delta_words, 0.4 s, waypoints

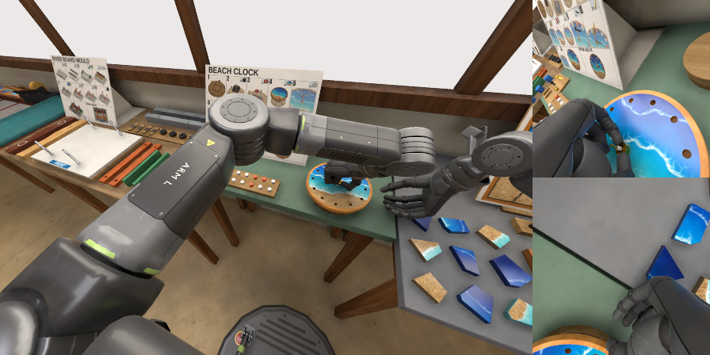R 305 422 286, -75 56 37, 50 83 -24, 21, tips 15 29 124, 21 65 126, 4 65 126, -12 65 122, -27 67 109. L 182 425 332, 0 100 0, 66 0 -75, 3, tips 18 -33 106, 18 -59 108, 7 -43 68, -10 -41 60, -21 -40 54. Base. Camera 1253, -5 75 66, 100 7 0

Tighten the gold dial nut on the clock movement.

R right 0 tipaway 0 open 1t500500500i500500500m500500500r500500500l500500500 L down 1 away 3 cw 51 close 3t500493497i501508496m500499496r500499496l500500498 B500500500
